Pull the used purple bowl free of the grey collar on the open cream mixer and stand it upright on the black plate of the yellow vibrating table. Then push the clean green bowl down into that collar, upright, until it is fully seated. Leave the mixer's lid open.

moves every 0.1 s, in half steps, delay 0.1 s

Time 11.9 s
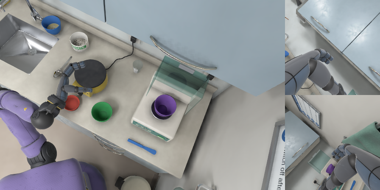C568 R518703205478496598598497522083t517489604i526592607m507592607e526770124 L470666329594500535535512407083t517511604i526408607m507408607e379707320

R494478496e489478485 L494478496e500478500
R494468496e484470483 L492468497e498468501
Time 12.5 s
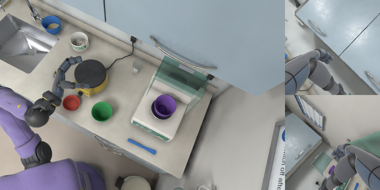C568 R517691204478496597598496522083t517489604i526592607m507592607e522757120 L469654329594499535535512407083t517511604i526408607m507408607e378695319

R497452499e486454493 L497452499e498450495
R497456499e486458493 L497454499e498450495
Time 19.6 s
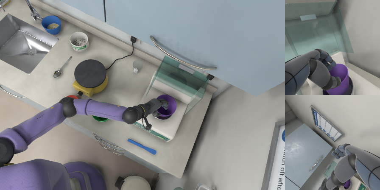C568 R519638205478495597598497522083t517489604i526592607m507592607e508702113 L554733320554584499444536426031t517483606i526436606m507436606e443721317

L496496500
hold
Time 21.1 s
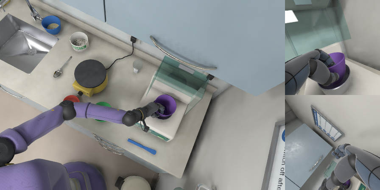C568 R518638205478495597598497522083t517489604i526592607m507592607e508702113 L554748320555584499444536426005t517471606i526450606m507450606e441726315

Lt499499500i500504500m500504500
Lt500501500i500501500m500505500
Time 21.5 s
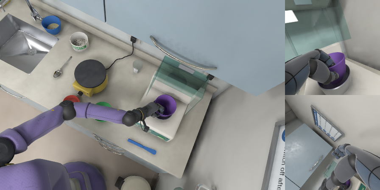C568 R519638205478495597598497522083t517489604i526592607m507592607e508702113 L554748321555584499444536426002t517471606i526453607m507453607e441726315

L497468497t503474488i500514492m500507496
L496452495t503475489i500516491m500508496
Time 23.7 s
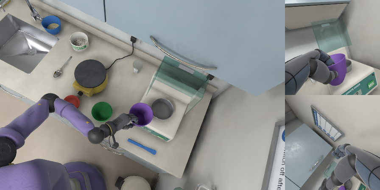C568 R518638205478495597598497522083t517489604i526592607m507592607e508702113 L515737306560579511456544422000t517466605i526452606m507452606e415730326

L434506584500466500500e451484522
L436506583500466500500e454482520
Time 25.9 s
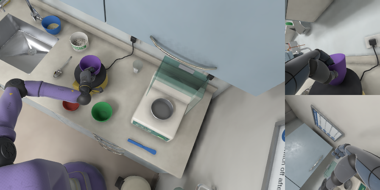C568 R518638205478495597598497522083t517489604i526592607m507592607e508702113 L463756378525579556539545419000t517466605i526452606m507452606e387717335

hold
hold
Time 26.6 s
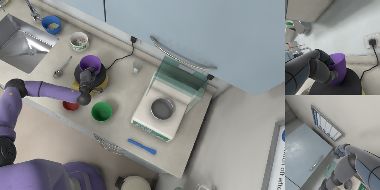C568 R518638205478495597598497522083t517489604i526592607m507592607e508702113 L463756378525579556539545419000t517466605i526452606m507452606e387717335

hold
hold
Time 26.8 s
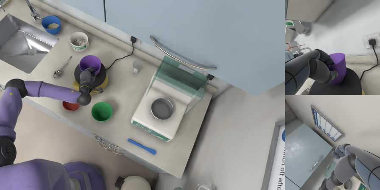C568 R518638205478495597598497522083t517489604i526592607m507592607e508702113 L463756378525579556539545419000t517466605i526452606m507452606e387717335

Lt501489496i500509496m500505498
L499496498t500499500i500499500m500499500
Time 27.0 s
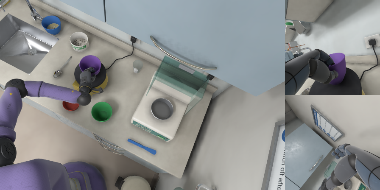C568 R518638205478495597598497522083t517489604i526592607m507592607e508702113 L463756378525579556539545419000t517467605i526452606m507452606e387717335

L499494498t500502500i500498500m500498500
Lt500504500i500496500m500496500
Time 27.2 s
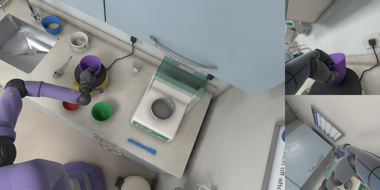C568 R518638205478495597598497522083t517489604i526592607m507592607e508702113 L463756378525579556539545419002t517468606i526450607m507450607e387717335

L499492498t500511500i500490500m500490500
L498486496t500516500i500484500m500486500
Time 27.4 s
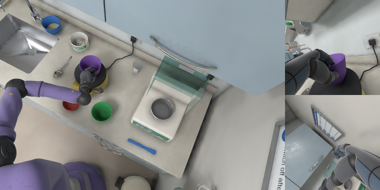C568 R518638205478496597598497522083t517489604i526592607m507592607e508702113 L463756378525579556539545419008t517471605i526447606m507447606e387717335

L499468494t500512500i500488500m500489500
L501452487i500494500
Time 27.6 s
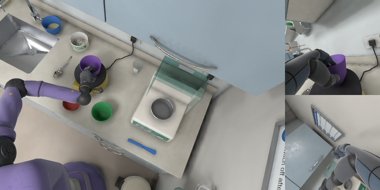C568 R518638205478495597598497522083t517489604i526592607m507592607e508702113 L463753377525579556539545419028t517481606i526438607m507438607e387716335

L505444463498508501500i500499500
L510448439497518503500
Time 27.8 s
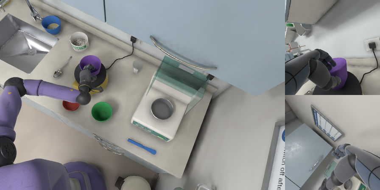C568 R518638205478495597598497522083t517489604i526592607m507592607e508702113 L464748374526579555537544418031t517483605i526436607m507436607e386713336

L512478418497528508500e492478506
L513510407495534509500
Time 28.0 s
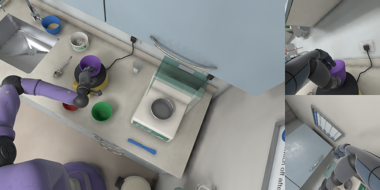C568 R518638205478495597598497522083t517489604i526592607m507592607e508702113 L466745365529581551528544415031t517483605i526436607m507436607e385711337

L514528404495536509500
L514532404495538509500
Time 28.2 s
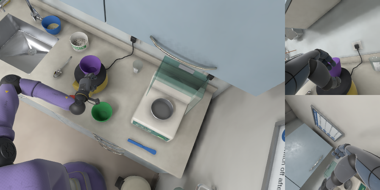C568 R518638205478495597598497522083t517489604i526592607m507592607e508702113 L467748355533583546515543411031t517483605i526436607m507436607e385711337

L515532399495538509500
L516532397493536510500
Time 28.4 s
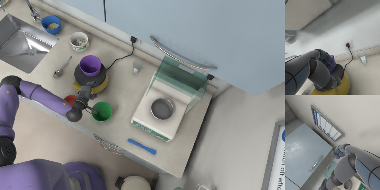C568 R518638205478495597598497522083t517489604i526592607m507592607e508702113 L469752344536585539500542409031t517483605i526436607m507436607e385713336

L517530396494534507500
L516530399494532507500e517544484
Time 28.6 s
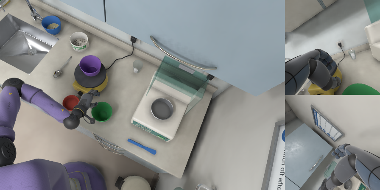C568 R518638205478495597598497522083t517489604i526592607m507592607e508702113 L471755333538587532488540409031t517483605i526436607m507436607e386718334

L514540408495528509500e519544483
L512548423496524506500
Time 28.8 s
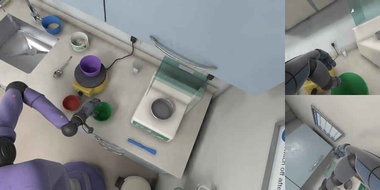C568 R518638205478495597598497522083t517489604i526592607m507592607e508702113 L473759323539588527477537410031t517483605i526436607m507436607e388723333

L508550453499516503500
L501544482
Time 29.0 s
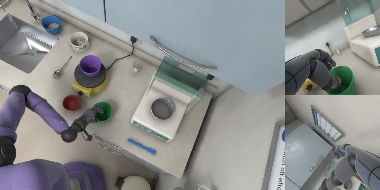C568 R519638205478495597598497522083t517489604i526592607m507592607e508702113 L474765317539589524470537412031t517483605i526436607m507436607e389727330

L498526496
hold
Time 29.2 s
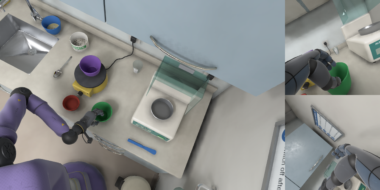C568 R518638205478495597598497522083t517489604i526592607m507592607e508702113 L474769317539589524470537412031t517483605i526436607m507436607e388729329

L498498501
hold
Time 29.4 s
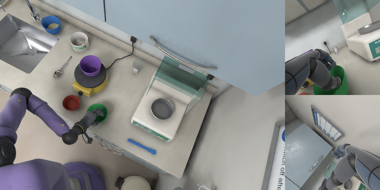C568 R518638205478495597598497522083t517489604i526592607m507592607e508702113 L474769317539589523470537412031t517483605i526436607m507436607e388729329

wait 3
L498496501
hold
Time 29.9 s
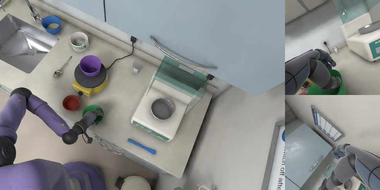C568 R518638205478495597598497522083t517489604i526592607m507592607e508702113 L474769317539589523470537412031t517483605i526436607m507436607e388728330

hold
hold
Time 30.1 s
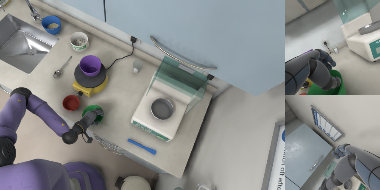C568 R518638205478495597598497522083t517489604i526592607m507592607e508702113 L474769317539589523470536412031t517483605i526436607m507436607e388728330

L483496490500498500500
L465496480
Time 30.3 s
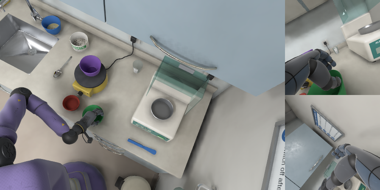C568 R519638205478495597598497522083t517489604i526592607m507592607e508702113 L473768316539589524470536412031t517483605i526436607m507436607e388728330

L449496470500496500500
L443496464500494500500
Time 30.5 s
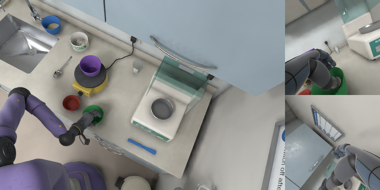C568 R518638205478495597598497522083t517489604i526592607m507592607e508702113 L468768313539589524471536411031t517483605i526436607m507436607e385728329

L449498470500494500500
L463498477
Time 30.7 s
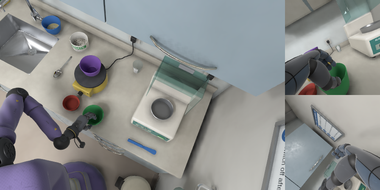C568 R518638205478495597598497522083t517489604i526592607m507592607e508702113 L462768310538589525473536411031t517483605i526436607m507436607e383729329

L480498489500498500500
hold
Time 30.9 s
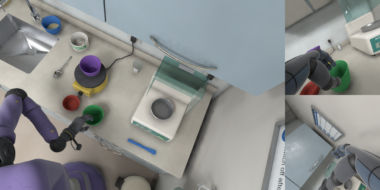C568 R518638205478495597598497522083t517489604i526592607m507592607e508702113 L460768309538589525474536411031t517483605i526436607m507436607e382729328

L497498499
hold
hold
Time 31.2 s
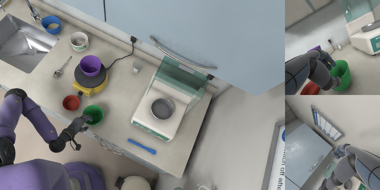C568 R519638205478495597598497522083t517489604i526592607m507592607e508702113 L460768309538589525474536410031t517483605i526436607m507436607e382729328

hold
L498514501t500495500i500505500m500505500e505500502
L500532504
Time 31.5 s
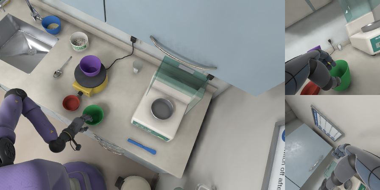C568 R518638205478495597598497522083t517489604i526592607m507592607e508702113 L460769309538589525474536410030t517482605i526437607m507437607e383729328

L503544507t500495500i500505500m500505500
L501548506t500496500i500505500m500505500
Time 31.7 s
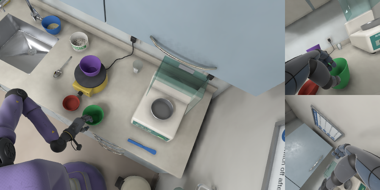C568 R519638205478495597598497522083t517489604i526592607m507592607e508702113 L461774310538589525474536410022t517479605i526441607m507441607e383730328

L500544504t500496500i500505500m500505500
L500532504i500505500m500505500
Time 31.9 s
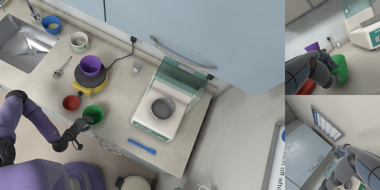C568 R518638205478495597598497522083t517489604i526592607m507592607e508702113 L461779310538589525474536410017t517477605i526444607m507444607e382732327

L499516503t500497500i500505500m500505500
Lt500496500i500505500m500505500
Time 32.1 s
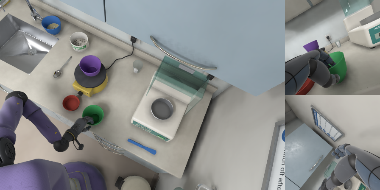C568 R518638205478495597598497522083t517489604i526592607m507592607e508702113 L461782311538589525474536410013t517475605i526447607m507447607e382732326

Li500505500m500505500
Lt499496500i500505500m500505500
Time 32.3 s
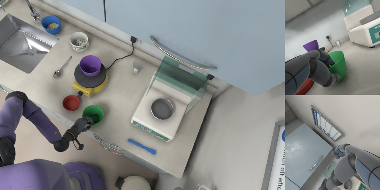C568 R518638205478495597598497522083t517489604i526592607m507592607e508702113 L461782311538589525474536410008t517473606i526450607m507450607e382732326

Lt499496500i500500499m500505500
Lt500496500i500499500m500505500
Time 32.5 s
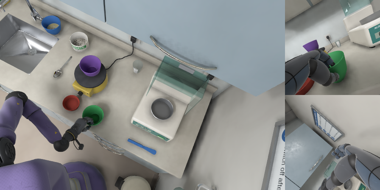C568 R518638205478495597598497522083t517489604i526592607m507592607e508702113 L461782311538589525474536410004t517471606i526452607m507452607e382732326

Lt501496498i500504498m500502499
Lt502487495i500510495m500506497
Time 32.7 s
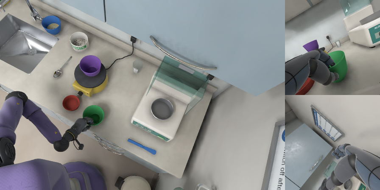C568 R518638205478495597598497522083t517489604i526592607m507592607e508702113 L461782311538589525474536410003t517470606i526452607m507452607e382732326

L499496498t503478490i500516491m500509495
L499484498t503477490i500516491m500509496
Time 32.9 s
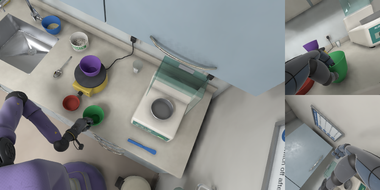C568 R518638205478495597598497522083t517489604i526592607m507592607e508702113 L461782311538589525474536410000t517469605i526453606m507453606e382732326

L497468497i500516491
L493454490t502481492i500514493m500508497
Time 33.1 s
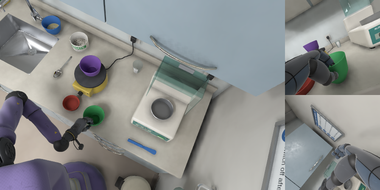C568 R519638205478495597598497522083t517489604i526592607m507592607e508702113 L461779311538589525474536410000t517469605i526453606m507453606e382731327

L491446484t501485494i500511494m500506497
L491454484t502483493i500513493m500507497
